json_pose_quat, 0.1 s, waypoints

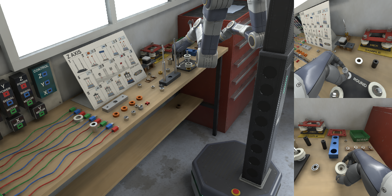R 394 -336 15, 18 50 -85, 94 -35 0, 31, tips 15 15 124, 15 78 126, 6 44 74, -10 41 66, -21 39 60. L 443 -64 82, 25 -23 -94, -67 -74 0, 8, tips 15 -29 124, 16 -59 125, 7 -45 62, -10 -42 56, -22 -42 51. Base. Camera -366 1196 698, 56 -65 -51, -79 -61 -8
{"right": {"position": [0.394, -0.336, 0.015], "rotation": [0.159, -0.789, -0.549, -0.227], "gripper": 0.031, "thumb": [0.015, 0.015, 0.124], "index": [0.015, 0.078, 0.126], "middle": [0.006, 0.044, 0.074], "ring": [-0.010, 0.041, 0.066], "little": [-0.021, 0.039, 0.060]}, "left": {"position": [0.443, -0.064, 0.082], "rotation": [0.064, 0.920, -0.352, 0.160], "gripper": 0.008, "thumb": [0.015, -0.029, 0.124], "index": [0.016, -0.059, 0.125], "middle": [0.007, -0.045, 0.062], "ring": [-0.010, -0.042, 0.056], "little": [-0.022, -0.042, 0.051]}, "base": [0.000, 0.000, 0.000]}

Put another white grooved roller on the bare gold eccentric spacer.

{"right": {"position": [0.394, -0.336, 0.014], "rotation": [0.152, -0.792, -0.547, -0.224], "gripper": 0.025, "thumb": [0.015, 0.019, 0.124], "index": [0.015, 0.073, 0.126], "little": [-0.021, 0.039, 0.059]}, "left": {"position": [0.443, -0.064, 0.064], "rotation": [0.061, 0.923, -0.346, 0.160], "gripper": 0.000, "thumb": [0.016, -0.040, 0.121], "index": [0.018, -0.048, 0.122], "little": [-0.021, -0.041, 0.051]}}
